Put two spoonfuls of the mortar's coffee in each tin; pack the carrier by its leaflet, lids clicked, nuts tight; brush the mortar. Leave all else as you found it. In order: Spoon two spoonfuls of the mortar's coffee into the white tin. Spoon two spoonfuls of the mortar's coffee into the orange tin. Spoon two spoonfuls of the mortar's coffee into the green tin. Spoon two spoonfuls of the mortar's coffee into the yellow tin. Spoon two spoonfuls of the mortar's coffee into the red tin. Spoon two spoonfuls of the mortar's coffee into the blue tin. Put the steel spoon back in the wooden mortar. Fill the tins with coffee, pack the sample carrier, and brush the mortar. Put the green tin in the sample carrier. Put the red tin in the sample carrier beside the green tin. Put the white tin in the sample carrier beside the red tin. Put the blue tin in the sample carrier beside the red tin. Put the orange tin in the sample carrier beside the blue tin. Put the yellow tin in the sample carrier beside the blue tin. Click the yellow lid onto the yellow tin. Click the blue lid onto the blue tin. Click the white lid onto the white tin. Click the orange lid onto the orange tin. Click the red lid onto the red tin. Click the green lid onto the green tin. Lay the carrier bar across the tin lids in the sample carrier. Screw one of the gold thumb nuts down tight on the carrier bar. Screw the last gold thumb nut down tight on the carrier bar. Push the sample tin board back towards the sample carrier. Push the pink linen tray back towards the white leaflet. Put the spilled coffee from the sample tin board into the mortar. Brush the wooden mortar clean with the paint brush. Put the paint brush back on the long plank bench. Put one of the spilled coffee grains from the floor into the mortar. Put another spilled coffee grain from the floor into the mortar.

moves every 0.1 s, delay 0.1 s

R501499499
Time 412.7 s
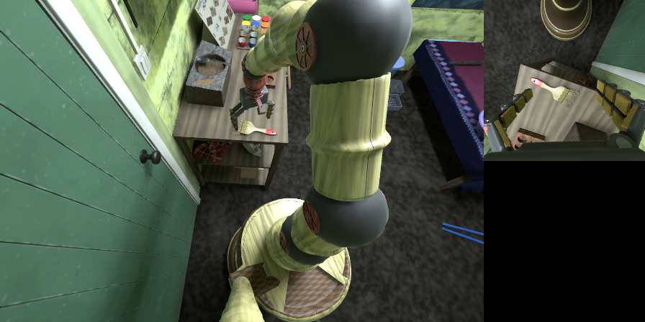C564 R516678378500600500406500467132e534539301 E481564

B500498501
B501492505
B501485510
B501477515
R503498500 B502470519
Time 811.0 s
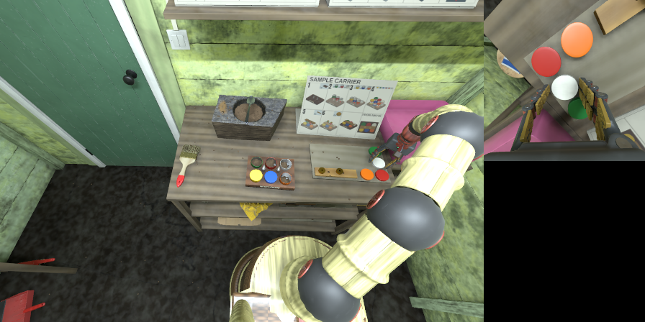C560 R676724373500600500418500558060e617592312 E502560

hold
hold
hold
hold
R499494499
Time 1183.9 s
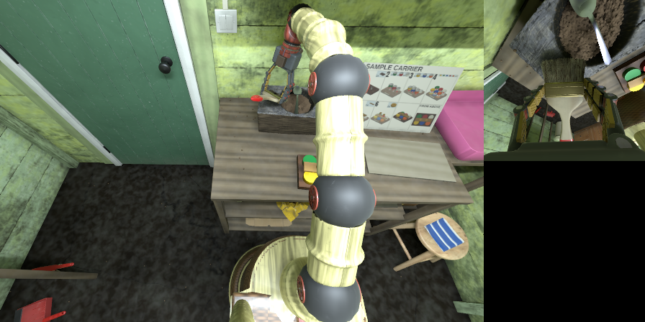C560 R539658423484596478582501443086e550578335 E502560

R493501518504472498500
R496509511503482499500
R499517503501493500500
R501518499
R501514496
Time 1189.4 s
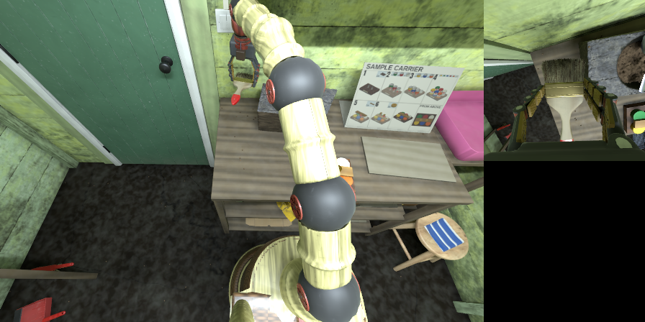C560 R508652435502600508597500475086e531572327 E502560

R489519466503496500500
R486524456504495500500
R485526452504494500500
R485528452503494499500
R486528455503495499500
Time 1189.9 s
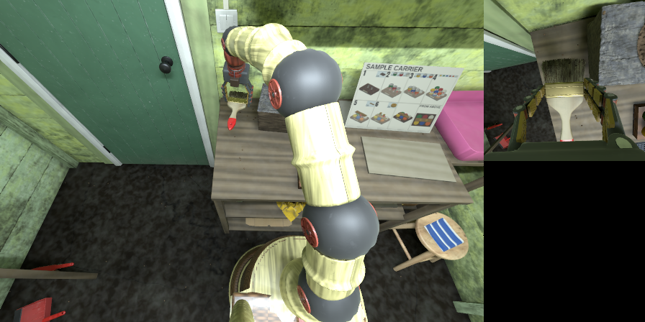C560 R500666413502599516599501485086e529557310 E502560

R486527457503495500500
R486524458503495500500
R487523459502495500500
R488522461502495500500
R489523462503496500500
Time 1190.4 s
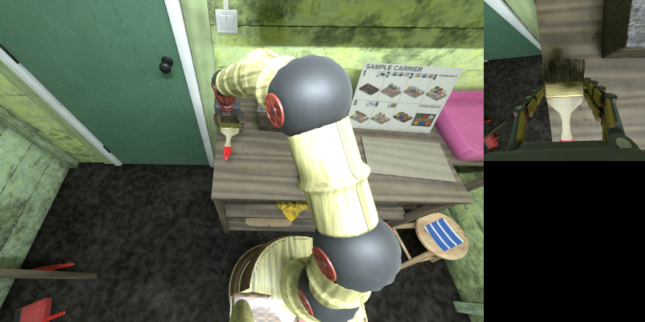C560 R492681392501597523600500495086e527552298 E502560

R489523464503496500500
R491524471502497500500
R495526482500498500500
R498527492
R500527497
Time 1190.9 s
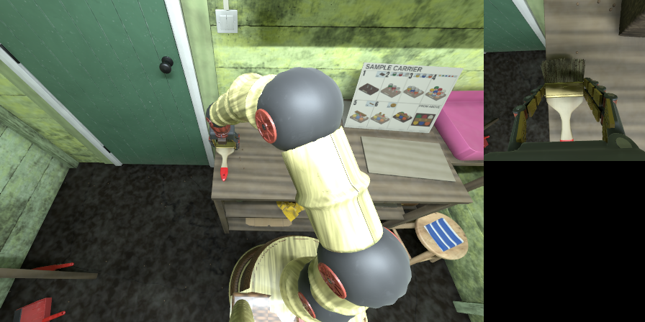C560 R487696379500597525600500500086e523555296 E502560

R501521499
R501514499501500500500
R501507499
hold
R501498499
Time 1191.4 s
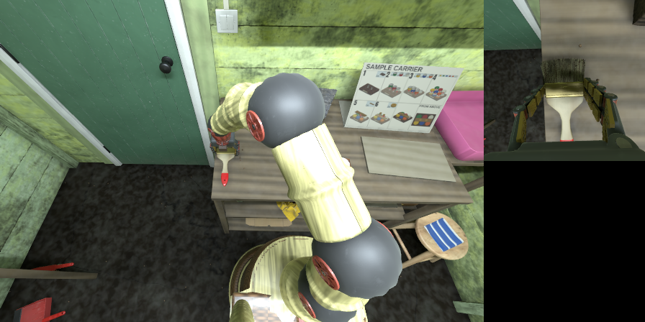C560 R487704379500597526600500500086e521559299 E502560

hold
R501498499
hold
hold
R501498500
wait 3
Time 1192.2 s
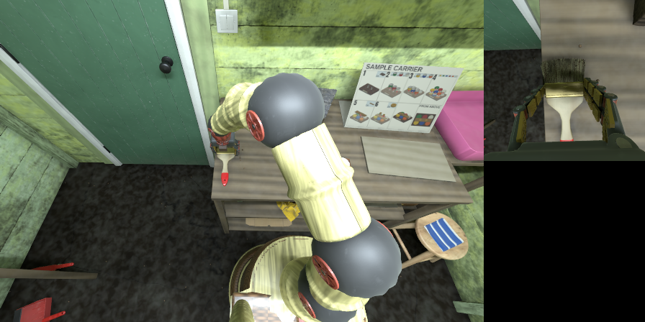C560 R487704379500597526600500500086e521559299 E502560

R501498499500500500516
hold
hold
hold
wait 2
R500499499
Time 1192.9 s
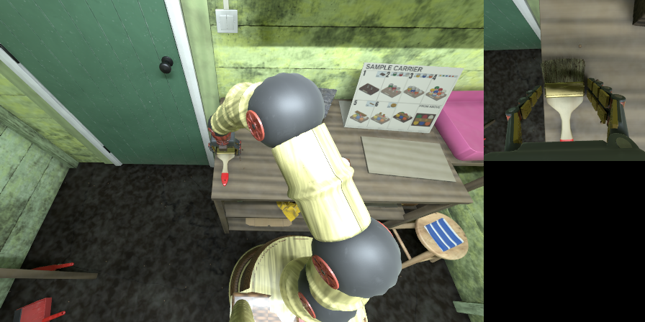C560 R487704379500597526600500500102e521559300 E502560

hold
R501495498
R501488497
R501479494
R502470492
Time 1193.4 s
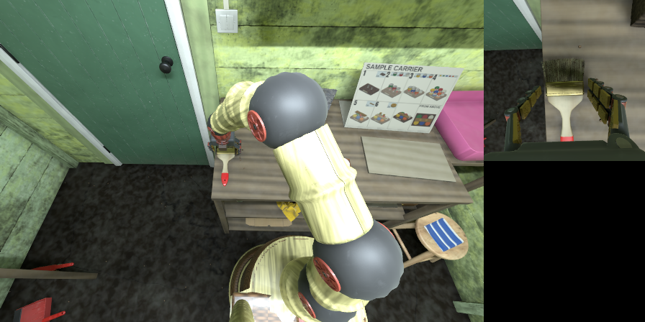C560 R487700378500597526600500500102e522556297 E502560

R504467495497500500500
R506470502493500500500
R509477511489500500500
R511483518486500500500
R512487519486500500500
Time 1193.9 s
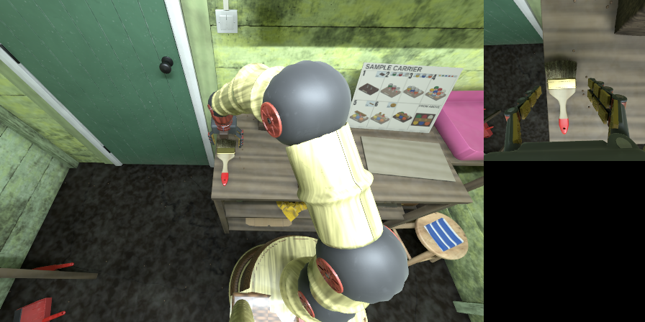C560 R491686382500599512600500499102e526552299 E502560

R510490515488499500500
R506492508493499500500
R503495502
hold
hold
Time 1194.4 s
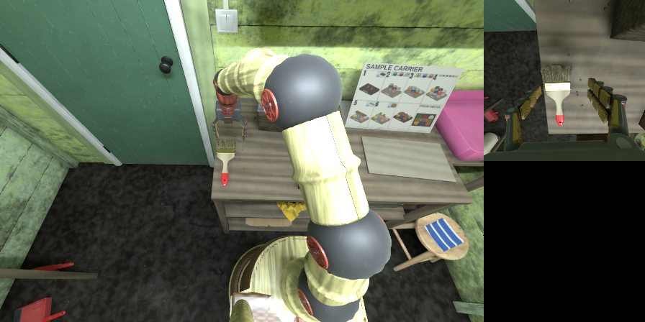C560 R493683386500600500600500500102e527555304 E502560

hold
hold
R505503495500501500460
R509506490500501500460
R511509486500501501460
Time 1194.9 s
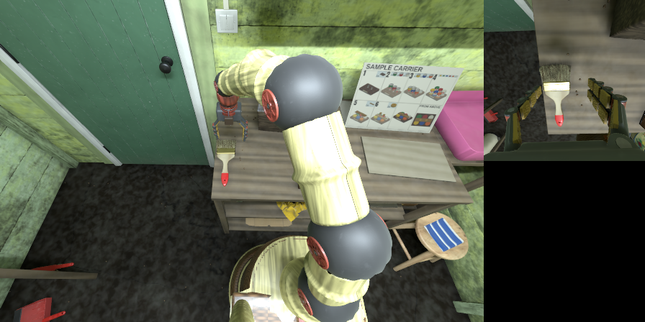C560 R495686384500600500600500499102e527555304 E502560

R512510485500502501500
R514512484
R514512485500501499460
R513512485500502499460
R512512484500502500460
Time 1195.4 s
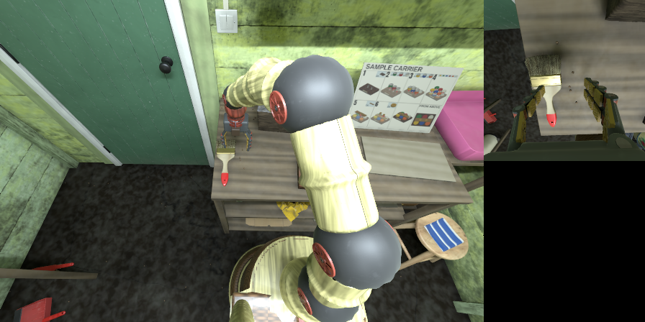C560 R501692377500600500600500497083e529554302 E502560

R511509486500501500460
R510507488500501500460
R506504493500501500460
hold
hold
